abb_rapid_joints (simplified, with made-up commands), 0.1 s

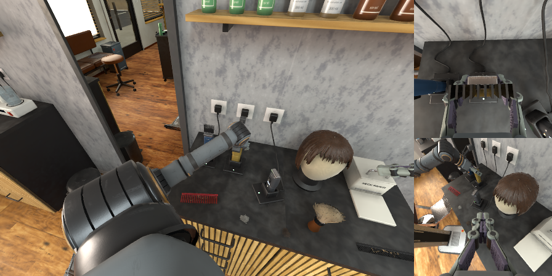R joints 74 -7 30 48 -103 112, 651 26 334, -15 74 -66, 98 3 -19, 0. L joints 7 36 101 13 -80 44, 553 456 131, 45 35 -82, 62 -78 0, 59. Torso joints 850. Camera 104 70 710, 42 60 -68, 82 -58 0
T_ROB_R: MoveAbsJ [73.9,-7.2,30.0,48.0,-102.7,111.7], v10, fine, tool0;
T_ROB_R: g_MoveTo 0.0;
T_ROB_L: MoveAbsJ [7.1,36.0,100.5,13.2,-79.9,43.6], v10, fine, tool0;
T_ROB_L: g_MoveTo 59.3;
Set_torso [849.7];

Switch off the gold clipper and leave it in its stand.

T_ROB_R: MoveAbsJ [73.9,-7.2,29.9,48.0,-102.7,111.7], v10, fine, tool0;
T_ROB_R: g_MoveTo 0.1;
T_ROB_L: MoveAbsJ [7.2,36.1,100.4,13.4,-79.9,43.5], v10, fine, tool0;
T_ROB_L: g_MoveTo 19.3;
